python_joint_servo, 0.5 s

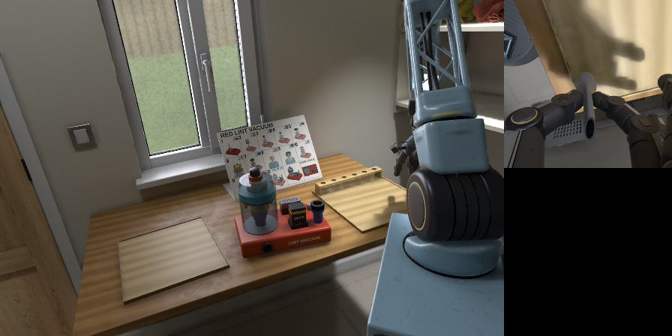R joints 68 30 -17 120 16 32 -35, 131 -554 114, 0 -1 -100, 46 -89 1, 6, tips 0 -16 175, 30 96 176, 0 13 178, -30 96 176. Torso joints 506. Base. Camera 119 649 699, 44 -80 -40, -89 -44 -10
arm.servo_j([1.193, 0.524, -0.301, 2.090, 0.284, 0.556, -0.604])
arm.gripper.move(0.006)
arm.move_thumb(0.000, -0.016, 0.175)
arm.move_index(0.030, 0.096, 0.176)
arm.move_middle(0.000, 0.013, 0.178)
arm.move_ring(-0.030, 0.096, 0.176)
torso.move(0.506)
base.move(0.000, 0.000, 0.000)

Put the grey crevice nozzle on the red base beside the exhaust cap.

arm.servo_j([0.923, 0.469, -0.420, 2.163, 0.349, 0.561, -0.128])
arm.gripper.move(0.000)
arm.move_thumb(0.000, -0.007, 0.172)
arm.move_index(0.030, 0.095, 0.176)
arm.move_middle(0.000, -0.002, 0.172)
